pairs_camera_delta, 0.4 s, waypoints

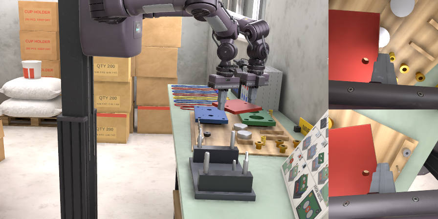R 216 -11 1333, -7 97 25, -90 5 -44, 0. L 347 -26 1399, -6 97 25, 90 -6 44, 0. Base. Camera 491, 3 -97 -26

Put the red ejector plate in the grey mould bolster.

R: position x=+13 y=-6 z=+5 rotation rx=+1.3 ry=+1.3 rz=-1.8 grip=+1 | L: position x=-12 y=+3 z=-8 rotation rx=-1.4 ry=+0.4 rz=+2.5 | base forward=+0 left=+0 turn_left=+0.0
